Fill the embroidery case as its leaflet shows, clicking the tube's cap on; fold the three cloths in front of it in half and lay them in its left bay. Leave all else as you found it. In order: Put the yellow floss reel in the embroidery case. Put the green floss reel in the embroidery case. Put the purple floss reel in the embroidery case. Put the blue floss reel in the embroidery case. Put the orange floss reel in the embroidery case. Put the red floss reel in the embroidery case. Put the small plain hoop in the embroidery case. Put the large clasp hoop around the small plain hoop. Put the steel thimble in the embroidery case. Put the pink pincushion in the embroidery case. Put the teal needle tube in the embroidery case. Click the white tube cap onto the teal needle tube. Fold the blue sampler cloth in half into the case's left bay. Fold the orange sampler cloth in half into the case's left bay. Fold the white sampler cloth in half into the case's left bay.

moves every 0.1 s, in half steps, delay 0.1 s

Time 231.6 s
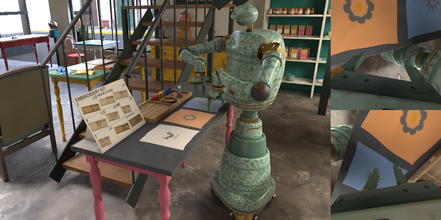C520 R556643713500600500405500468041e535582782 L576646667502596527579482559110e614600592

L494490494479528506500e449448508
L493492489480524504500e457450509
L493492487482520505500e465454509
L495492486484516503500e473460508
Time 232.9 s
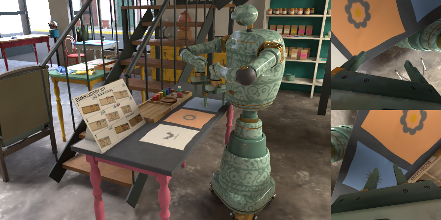C520 R556643713500600500405500468041e535582782 L573643663500600500595500532110e598582595

B500500499
B500501493
B500502483
B500502471
B500503460
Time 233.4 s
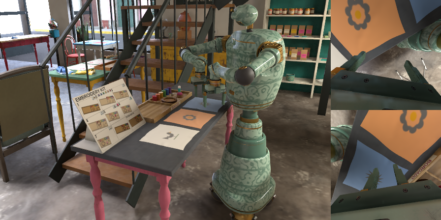C520 R556643714500600500405500470041e537582784 L572643664500600500595500530110e595582596

B500505449
B500506440
B500506432
B500506427
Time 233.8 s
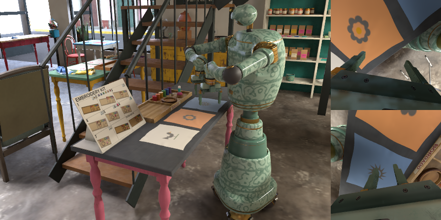C520 R558643725500600500401500484041e548582797 L566643673500600500599500516110e580582602

B499507422
B499507419
B500507418
B500507421
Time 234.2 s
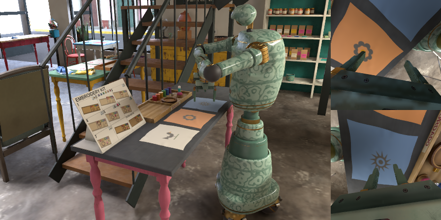C520 R563643741500600500400500506041e570582813 L560643688500600500600500494110e557582616

B500507423
B500507427
B500506434
B500505442
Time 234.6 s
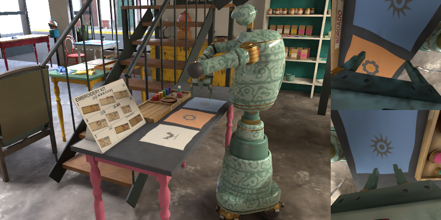C520 R572643755500600500404500528041e595582824 L557643705500600500596500472110e538582635

B500504451
B500504461
B500503473
B500501485
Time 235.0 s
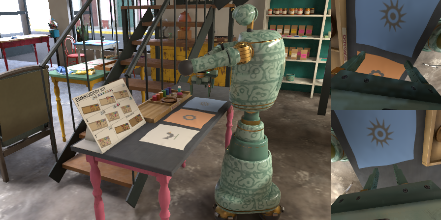C520 R579643763500600500409500542041e612582828 L557643716500600500591500458110e528582650

hold
hold
hold
hold
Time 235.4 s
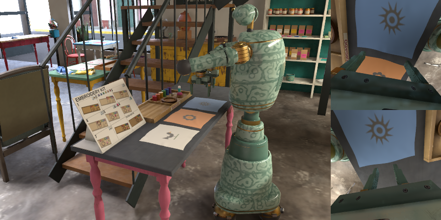C520 R581643765500600500411500545041e616582828 L557643718500600500589500455110e526582652

R502510500500500500503 L502510500500500500489
R502524500500500500505 L504524500500500500470
R504538500 L506538500
R504544500500500500503 L504544500500500500480
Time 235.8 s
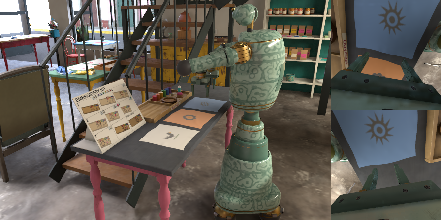C520 R581646765500600500411500545046e616584828 L557646718500600500590500456080e527583653

R504548500 L506548500
R504550500 L506550500500500500491
R504550500 L506550498
R504548500 L504548498
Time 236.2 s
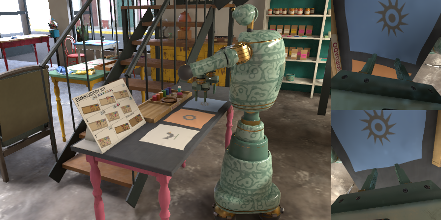C520 R581656765500600500411500545049e618591827 L558656718500600500590500455050e529590653

R502538498 L502538500
R502528500 L500528500
R502516500 L500516500
R500508500 L502508500
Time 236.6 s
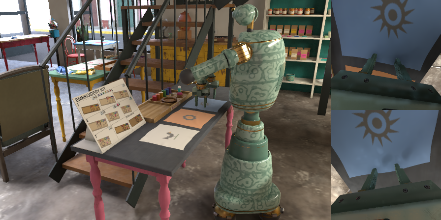C520 R582664765500600500411500545049e620596826 L559664718500600500590500455050e531596653

L500502500
hold
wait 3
R502500500 L502500500
R502502500 L502502500
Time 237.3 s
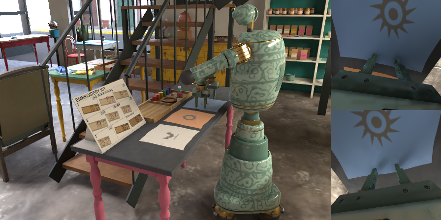C520 R582665765500600500411500545049e620597825 L559665718500600500590500455050e531596653

R500504500 L502504500
R500504500 L500504500
R500504500 L500504498
R502506500 L500504498
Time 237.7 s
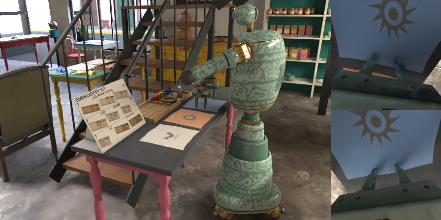C520 R582666765500600500411500545049e620597825 L559666718500600500589500455050e531597653

R502506498 L502504500
R500504498 L502506500
R500506500
hold
R500504498
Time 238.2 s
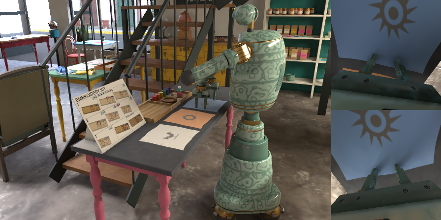C520 R582667765500600500411500545049e620598825 L559667718500600500589500455050e532597653

hold
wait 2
R500504498500498500496 L502504500500500500494
hold
hold
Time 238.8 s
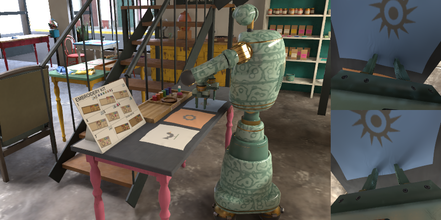C520 R582667765500600500410500544046e620598825 L559667718500600500589500455045e532597653

R500504500
R500502500500500500494 L500504500500500500494
R500504500
hold
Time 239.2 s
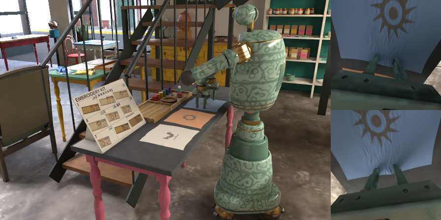C520 R582667765500600500410500544040e620598825 L559667718500600500589500455040e532597653

hold
R500504500500502500494 L500506500500498500494
L500504500
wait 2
R500504500500500500494 L500504500502500500494
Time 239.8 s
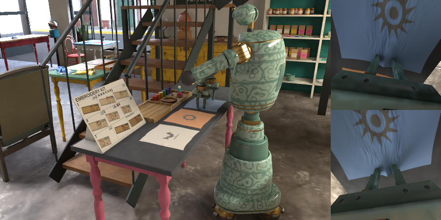C520 R582667765500600500410500545035e620598825 L559667718500600500590500456035e532597653

hold
hold
hold
R500504500500500500494 L498506500500500500495
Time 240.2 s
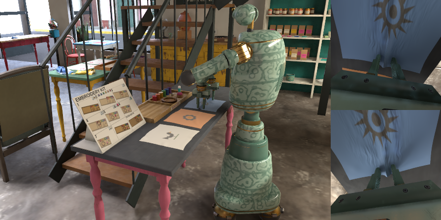C520 R582667765500600500410500544030e620598825 L559667718500600500590500456030e532597653

hold
L498504500
hold
R500506500500500500494 L498504500500500500494
hold
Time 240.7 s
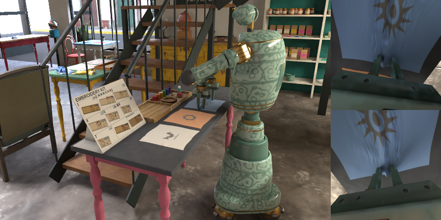C520 R582667765500600500410500544025e620598825 L559667718500600500590500456025e532597653

R500504500
hold
R500504500500500500494 L500504500500500500494
hold
hold
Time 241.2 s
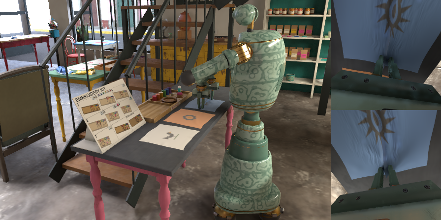C520 R582667765500600500410500544015e620598825 L559667718500600500590500456015e532597653

L500506500
R500504502500500500495 L500506500500500500495
L500504500
hold
R500506502
R500506500500500500496 L500504500500500500496
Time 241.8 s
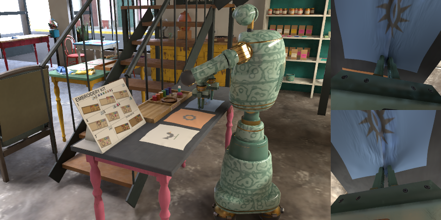C520 R582667765500600500410500544011e620598825 L559667718500600500590500456011e532597653

R500504502
L500506498
hold
R502504500500500500495 L500504498
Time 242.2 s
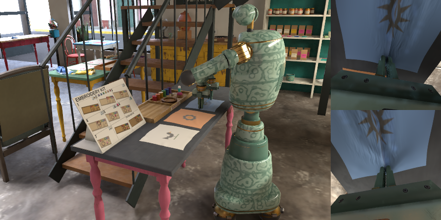C520 R582667765500600500410500544005e620598825 L559667718500600500590500456006e532597653

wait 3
L500506498
R500506500
hold
hold
R502504500 L500504498
hold
hold
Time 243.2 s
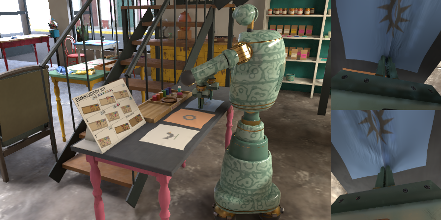C520 R582667765500600500410500544002e620598825 L559667718500600500590500456006e532597653

L500506498
hold
hold
L500504498
hold
hold
L500506498
hold
hold
R500506500 L500504498
hold
R502504500
L500506498
hold
hold
L500504498
hold
hold
L500506498
hold
R500506500
L500504498
hold
R502504500
L500506498
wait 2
L500504498
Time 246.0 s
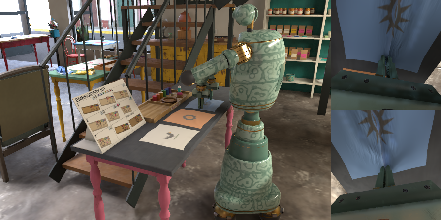C520 R582667765500600500410500544002e620598825 L559667718500600500590500456006e532597653

hold
hold
L500506498
hold
hold
R500506500 L500504498
hold
hold
R502504500 L500506498
hold
hold
hold
L500504498
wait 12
L500500500
hold
L500500500500500500495
hold
hold
hold
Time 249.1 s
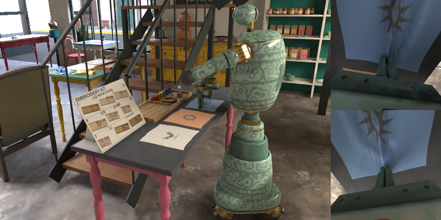C520 R582667765500600500410500544002e620598825 L559667718500600500590500456005e532597653

hold
hold
L500500500500500500510
hold
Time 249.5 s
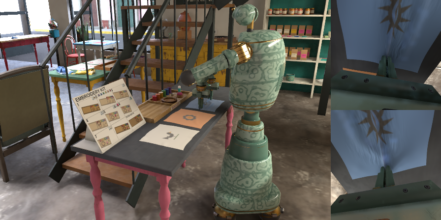C520 R582667765500600500410500544002e620598825 L559667718500600500590500456003e532597653

hold
hold
L502500500500500500494
L502500500500500500494
hold
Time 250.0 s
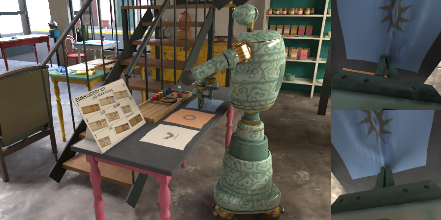C520 R582667765500600500410500544002e620598825 L559667718500600500590500456002e532597653

L500500500500500500495
hold
hold
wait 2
R502494500 L500492500
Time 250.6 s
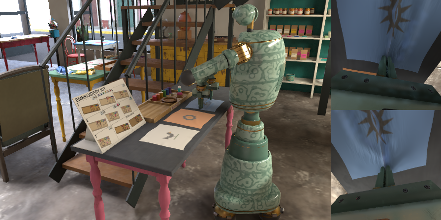C520 R582667765500600500410500544002e620598825 L559667718500600500590500456002e532597653

R502482500 L500482498
R500466500 L502468498
R500456500500502500500 L500458500
R500452500 L500454500
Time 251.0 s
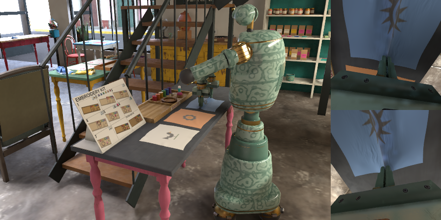C520 R582662765500600500410500544002e619595826 L559662718500600500590500456002e531595653

R500452500 L500452500
R500452500 L500452500
R500452500 L500452500
R498452500 L498452502
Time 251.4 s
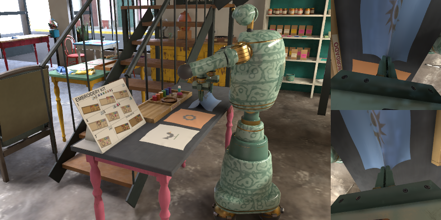C520 R582652765500600500411500545002e618589828 L559652718500600500590500456002e528588653

R496452502498502498500 L496452502500502500500
R494452504 L494454504
R490454505500500500500 L492454505
R488456505 L487454507
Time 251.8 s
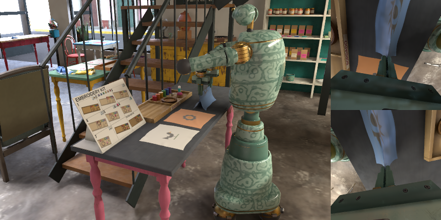C520 R581642765501600499411501545002e616581829 L558642719500600500589500455002e526581654

R487454507 L485454507
R487454507 L485456507
R487456507 L488458505
R490464505 L490464505
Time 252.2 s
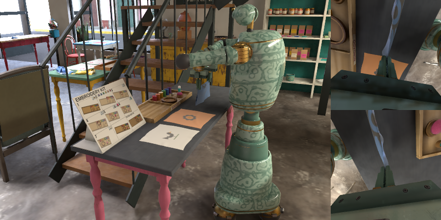C520 R578633767500600500411500545002e615574830 L555633720500600500589500455002e525574654

R492474503 L492472503
R496484502 L496484502
R498492502 L498492502
hold
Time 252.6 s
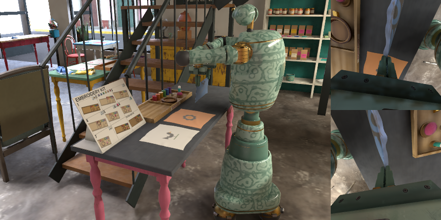C520 R576628768500600500411500545002e614570830 L553628721500600500589500455002e525569654

hold
hold
hold
hold
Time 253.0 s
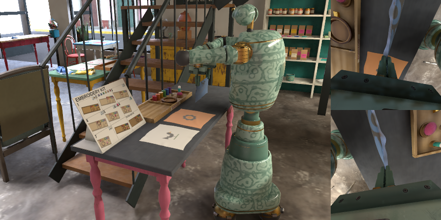C520 R576628768500600500411500545002e614570830 L553628721500600500589500455002e525569654

hold
hold
hold
hold
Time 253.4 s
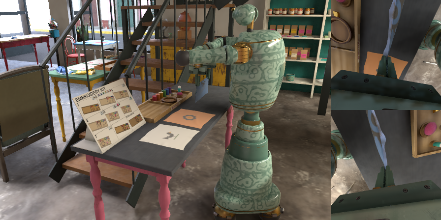C520 R576628768500600500411500545002e614570830 L553628721500600500589500455002e525569654

hold
hold
hold
hold
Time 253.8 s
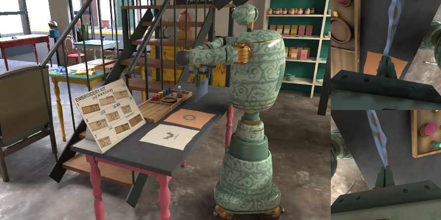C520 R576628768500600500411500545002e614570830 L553628721500600500589500455002e525569654

hold
hold
B500502500
B500508500
R500498498 B500517500
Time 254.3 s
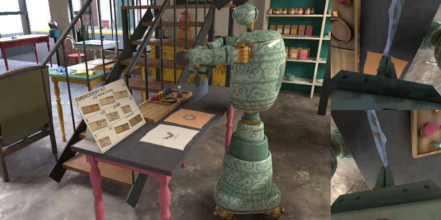C520 R576628768500600500411500545002e614570830 L553628721500600500589500455002e525569654

B501526500
B501535500
B501542500
B501549500
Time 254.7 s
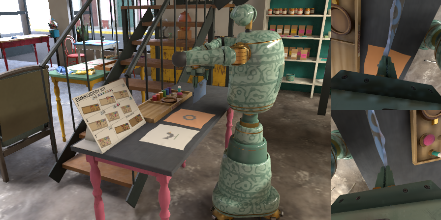C520 R570628757500600500411500545002e610570821 L547628710500600500589500455002e520569646

B501554500
B501557500
B501559500
B501560500
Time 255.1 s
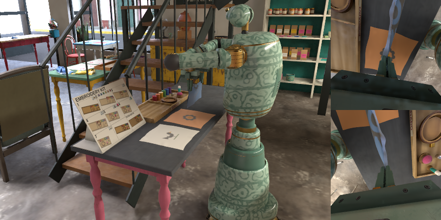C520 R560628736500600500411500545002e599570801 L536628690500600500589500455002e510569626

B501559500
B501557500
B501553500
B501548500
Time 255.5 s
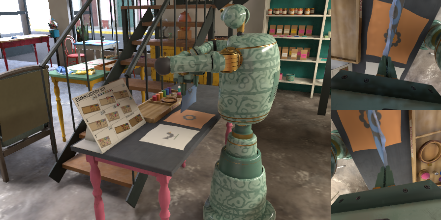C520 R548628715500600500411500545002e588570779 L525628668500600500589500455002e498569604

B501541501
B501534501
B500525500
B500517500
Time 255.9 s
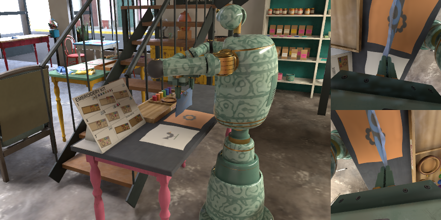C520 R540628700500600500411500545002e579569764 L517628653500600501589500455002e490569588

hold
hold
hold
hold
